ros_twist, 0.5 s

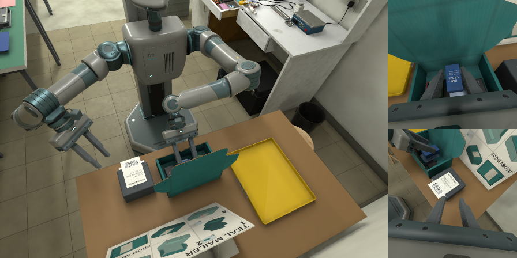R 599 -384 167, 43 35 -83, 70 -71 7, 40. L 703 -85 77, 77 0 -64, 0 -100 0, 51. Base. Camera 1040 -271 897, -50 28 -82, 39 92 7

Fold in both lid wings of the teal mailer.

right_twist: {linear: {x: 0.066, y: 0.040, z: -0.004}, angular: {x: -0.03, y: 0.04, z: 0.35}}
right_gripper: {position: 0.040}
left_twist: {linear: {x: -0.005, y: 0.124, z: 0.050}, angular: {x: 0.11, y: 0.11, z: -0.56}}
left_gripper: {position: 0.048}
cmd_vel: {linear: {x: 0.000, y: 0.000}, angular: {z: 0.000}}
